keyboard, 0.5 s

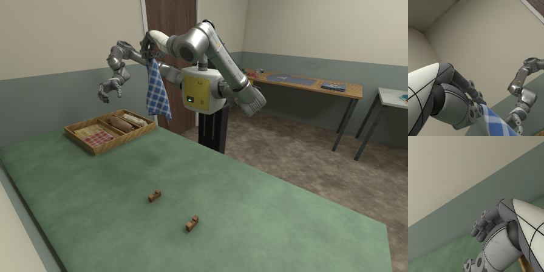R -447 295 895, 54 38 -75, -82 2 -57, 39, tips 14 23 134, 25 79 135, 7 78 136, -11 79 132. L -209 91 772, -63 64 44, 52 77 -38, 0, tips 19 -52 131, 27 -61 136, 6 -51 132, -11 -53 131. Base. Camera 1410, 1 50 87, 100 -3 0

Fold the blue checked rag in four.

R> d53 r10 s23 k10 q8 l8 z3 thumb 0 -1 0 index 0 2 0 middle 0 2 0 L> a1 r5 w13 e10
